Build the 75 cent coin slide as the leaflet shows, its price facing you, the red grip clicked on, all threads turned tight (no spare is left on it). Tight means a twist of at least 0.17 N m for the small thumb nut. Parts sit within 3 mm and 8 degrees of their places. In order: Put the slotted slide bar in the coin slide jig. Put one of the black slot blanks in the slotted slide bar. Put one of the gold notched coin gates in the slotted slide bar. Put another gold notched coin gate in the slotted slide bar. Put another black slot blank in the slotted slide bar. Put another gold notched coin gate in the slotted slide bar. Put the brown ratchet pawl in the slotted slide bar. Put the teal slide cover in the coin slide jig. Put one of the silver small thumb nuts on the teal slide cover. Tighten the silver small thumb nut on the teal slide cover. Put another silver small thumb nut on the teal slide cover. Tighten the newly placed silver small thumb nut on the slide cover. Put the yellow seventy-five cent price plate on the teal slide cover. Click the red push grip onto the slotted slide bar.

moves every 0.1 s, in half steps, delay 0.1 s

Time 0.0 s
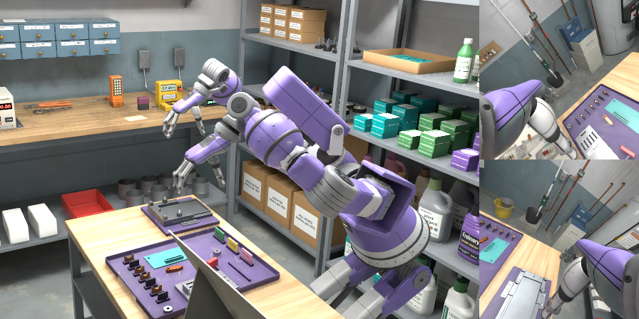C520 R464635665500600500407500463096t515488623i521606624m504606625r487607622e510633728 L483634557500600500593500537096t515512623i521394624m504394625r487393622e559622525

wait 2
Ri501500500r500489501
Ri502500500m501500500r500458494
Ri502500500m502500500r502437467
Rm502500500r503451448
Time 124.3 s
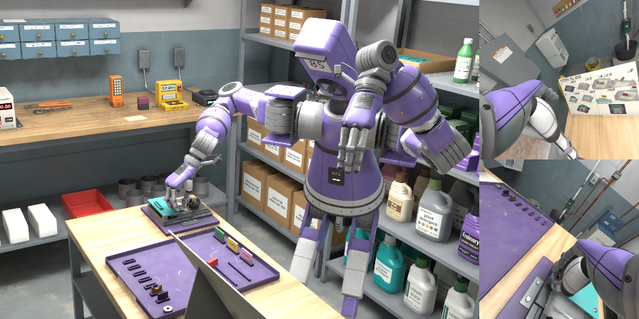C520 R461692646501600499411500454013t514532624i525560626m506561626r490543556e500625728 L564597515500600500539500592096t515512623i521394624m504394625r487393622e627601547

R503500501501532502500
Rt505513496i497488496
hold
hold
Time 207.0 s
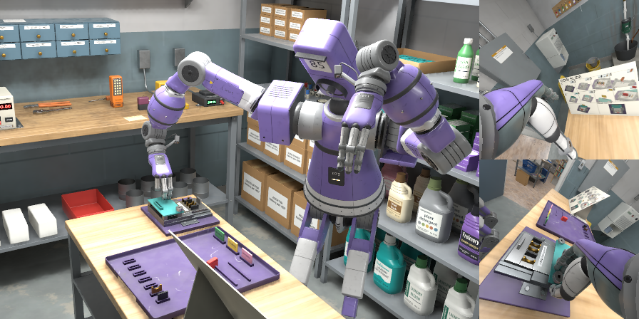C520 R445693672500600500542500409031t515524624i524569625m506570625r490540566e470585676 L564597515500600500539500592096t515512623i521394624m504394625r487393622e627601547

R501500497501386497500
R499500498502384499500
R499500498500386500500e496500447
R499498498500384500500
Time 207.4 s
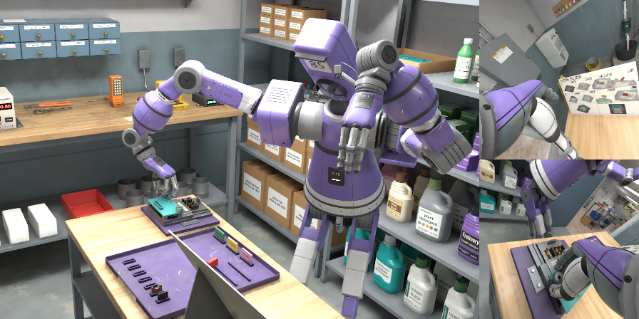C520 R445693671500600500598500479031t515524624i524569625m506570625r490540566e467590666 L564597515500600500539500592096t515512623i521394624m504394625r487393622e627601547

R501498497502384499500
R501500497502384499500
R502500499500384500500t500503501i500496500m500495500e520464434
R502500499500384500500
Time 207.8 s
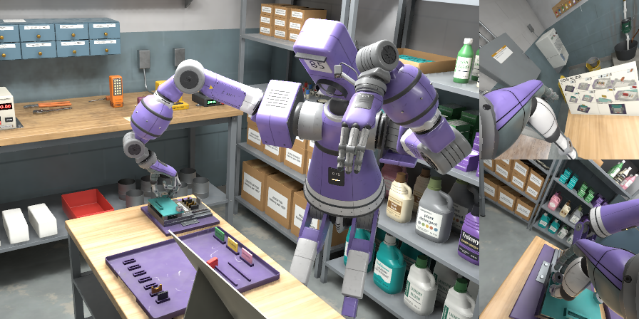C520 R445693671500600501586500550031t515524624i524569625m506570625r490540566e468586657 L564597515500600500539500592096t515512623i521394624m504394625r487393622e627601547

R502498499500392500500t500504500i500495500m500495500e526460456
R503498498500414500500t499505500i500495500m500495500e518468492
R502500499500438500500t499505500i500495500m500495500e511476512
R500500500500470500500t500502500i500495500m500495500e503490517
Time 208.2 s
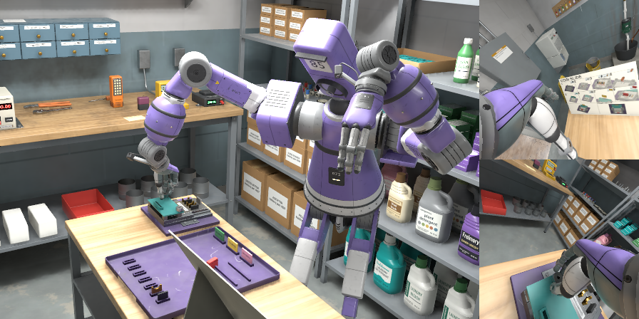C520 R445692671500600500529500596020t515528624i524564625m506563625r490540566e473579649 L565597515500600500539500592096t515512623i521394624m504394625r487393622e627601547

R500500500501502502500t500499500i500499500m500495500
R500500500501532502500t500505499i500498499m500498499
R500502500500560500500t501512497i499496499m500497498r500500498
R498502501500590500500t502517495i499494498m500494496r500500497
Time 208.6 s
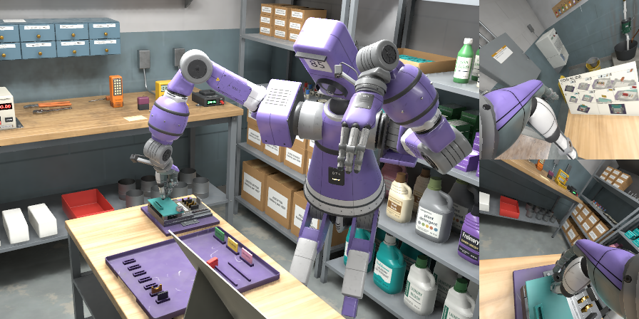C520 R445692671499600501525499597017t515529625i524561625m506560626r490540566e472578652 L565597515500600500539500592096t515512623i521394624m504394625r487393622e627601547

R498500501500608500500t502514496r500500497
R499500503500616500500t503515496i499493498m499493497r500500497
R499500503500616500500t504516495m499492496r500500497
R499500503500614500500m499492497r500500497
